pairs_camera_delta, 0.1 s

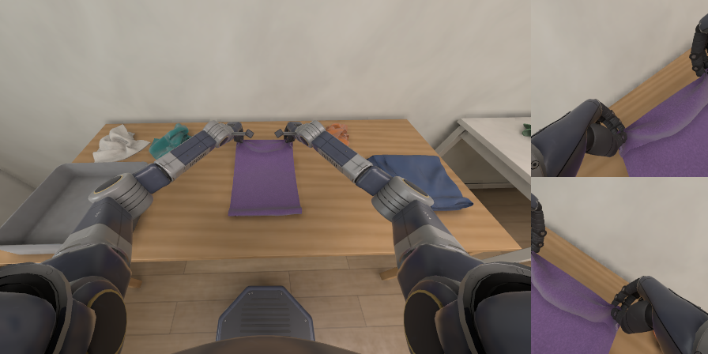R 103 -167 806, -13 38 92, -7 -93 37, 0, tips 20 45 122, 25 60 126, 4 57 124, -12 52 122, -27 54 109. L -112 -166 805, 13 38 92, -7 93 -37, 0, tips 17 -45 122, 18 -61 126, 3 -56 125, -12 -51 122, -27 -53 109. Base. Head 0 52. Camera 1426, 0 -62 -79

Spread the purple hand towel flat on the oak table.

R: position x=+0 y=-12 z=+18 rotation rx=+2.8 ry=+0.0 rz=+0.3 thumb thumb_x=+0 thumb_y=+28 thumb_z=-16 index index_x=-5 index_y=-23 index_z=-10 middle middle_x=+0 middle_y=-8 middle_z=-4 little little_x=+0 little_y=+0 little_z=+0 | L: position x=+0 y=-12 z=+18 rotation rx=+2.9 ry=+0.1 rz=-0.4 thumb thumb_x=+3 thumb_y=-29 thumb_z=-17 index index_x=+2 index_y=+24 index_z=-10 middle middle_x=+1 middle_y=+9 middle_z=-5 little little_x=+0 little_y=-1 little_z=+0 | base forward=+0 left=+0 turn_left=+0.0 | head pan=+0.1 tilt=+0.0
